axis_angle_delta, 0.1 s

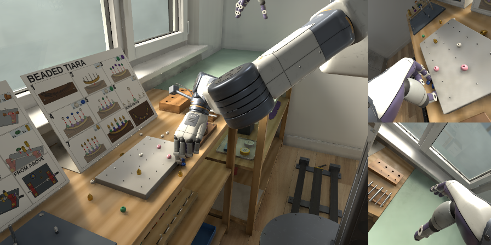R 431 -281 356, 0 0 -100, 100 0 0, 96, tips 15 -12 123, 21 106 124, 4 106 125, -13 107 122, -28 104 102. L 437 340 16, 5 4 -100, 2 -100 -4, 17, tips 15 -25 124, 16 -69 125, 6 -44 74, -10 -40 66, -22 -39 59. Base. Camera 113 969 475, 41 -80 -44, -89 -45 -1

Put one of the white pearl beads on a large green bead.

right position: 0.0 0.0 0.0
left position: 0.0 0.0 -0.1; gripper: 1.1; thumb: 0.0 -0.5 0.0; index: -0.1 0.3 0.0; middle: 0.0 0.0 0.0; ring: 0.0 0.0 -0.1; little: 0.0 0.0 0.0
base: 0.0 0.0 0.0
